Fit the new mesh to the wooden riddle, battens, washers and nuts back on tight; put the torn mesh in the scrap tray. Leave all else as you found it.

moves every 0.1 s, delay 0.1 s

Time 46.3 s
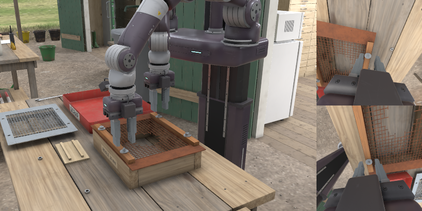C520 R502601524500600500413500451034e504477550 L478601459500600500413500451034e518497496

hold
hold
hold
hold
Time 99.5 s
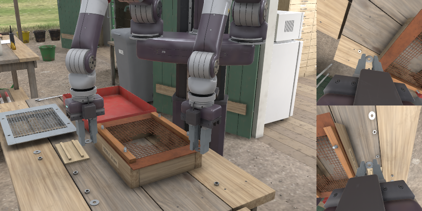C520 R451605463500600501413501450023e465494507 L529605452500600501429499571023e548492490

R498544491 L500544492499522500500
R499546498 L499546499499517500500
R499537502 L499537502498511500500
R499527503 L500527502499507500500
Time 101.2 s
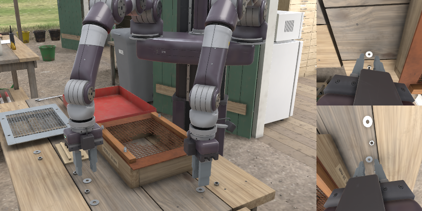C520 R450621457500600500413500450031e464511503 L529621446500600500473500596031e547507485

R503457511 L497457517500520500500
R505468517 L494467528500524499500
R508482525 L490481541501528499500
R510492530 L488491551501532499500
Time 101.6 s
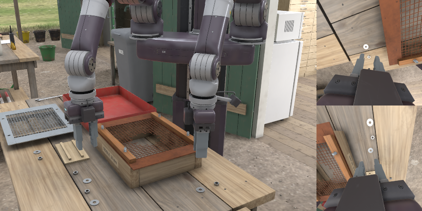C520 R451603461500600500413500450031e466493507 L528603452499600499501501600031e548490491

R512498533 L487498557500534499500
R513500533 L487500558500535500500
R513501534 L487501559501535500500
R512501534 L487501559501535500500
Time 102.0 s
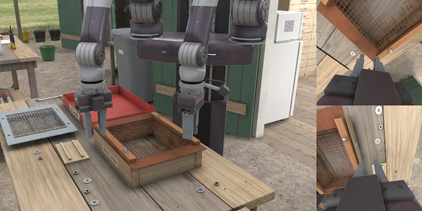C520 R457601475500600500413500450031e468483512 L522601477500600499553501585031e541481505

R510500531 L488501553500531500500
R509500526 L490501546500527500500
R507501519 L493501534501519499500
R504500512 L495501521501512499500
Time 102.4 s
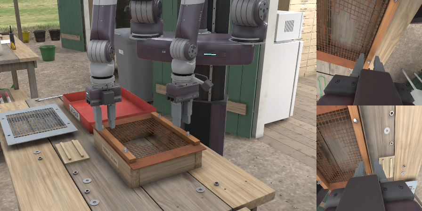C520 R461601486500600500413500450031e469480514 L519601495499600499581501559031e537478513

L497501511501506500500
R500500503
hold
hold
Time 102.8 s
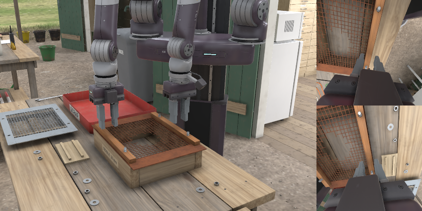C520 R462602489500600500413500450031e469479515 L518602501500600500587500549031e535478516

R499503501 L499503501
R499508501 L499507501
R499514500 L499513501
R499518500 L499518501
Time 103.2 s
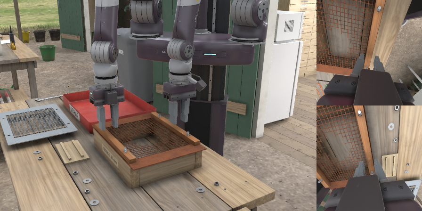C520 R462603489500600500413500450031e469480514 L517603501500600500587500549031e534479515

R499518500 L499517501
R500514501 L499514501
R500508502 L500508502499501500500
R500504501 L500504502
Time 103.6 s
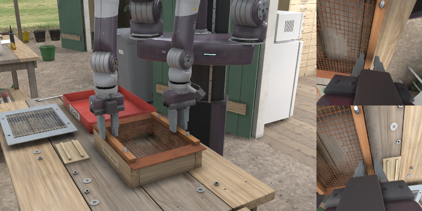C520 R462611488500600500413500450031e468487511 L517611500500600500587500549031e532486513

hold
hold
R499500502500500500469 L499500501500500500469
hold
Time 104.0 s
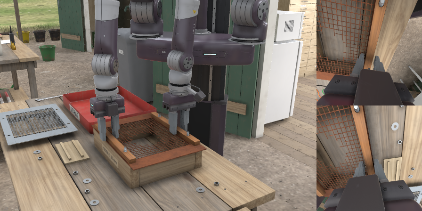C520 R462611488500600500413500450031e468487511 L517611500500600500587500549031e531486513

hold
hold
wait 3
R499493501 L499493502
R499485501 L500485501
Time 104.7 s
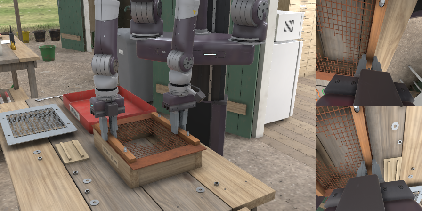C520 R462611489500600500413500450019e468487511 L517611500500600500587500549019e532485513

R499473500 L501473501
R497466500 L502465499
R491469494 L508464492
R484481486 L515470484
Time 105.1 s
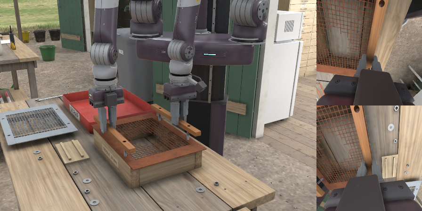C520 R462602488500600500413500450019e469479515 L518601500499600500587501549019e535478516

R476500476 L523483474
R469516470 L530495466
R465527466 L534504461
R463531465 L537507460
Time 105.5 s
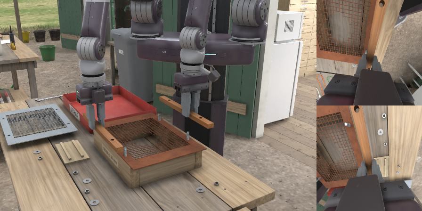C520 R453600479501600501413501450019e465483513 L527593490499600500587501548019e545472511

R462532465498501501500 L538508460499499499500
R463532467 L537509461
R469530471 L532516466
R475527476 L526525473
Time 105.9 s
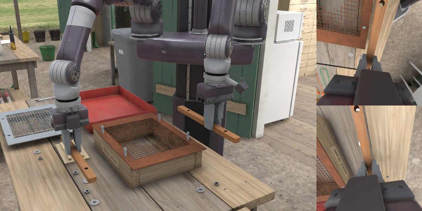C520 R436615462501600501413501451019e455510507 L544598471499600501587501549019e557478498

R483523485 L517537482
R490520493 L509546490
R495517498 L504550497
R498514500 L501549501
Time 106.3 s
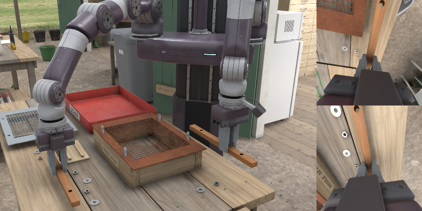C520 R430624456500600500413500451019e454525507 L550614464500600501587500549019e559493489

R500511502 L500540502
R500509502 L499527501
R500506502 L499515501
R500503503500500500515 L499507502499500500515
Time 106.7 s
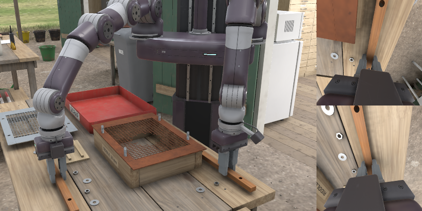C520 R430629456500600500413500451019e454530507 L550629464500600500587500549019e558505486

hold
hold
hold
hold
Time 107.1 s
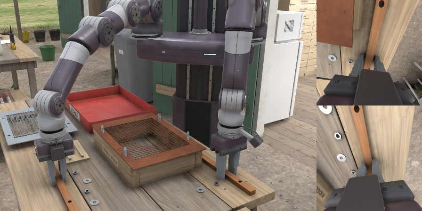C520 R430630456500600500413500451019e454531507 L550630464500600500587501549034e557506486

hold
hold
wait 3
R501499503
hold
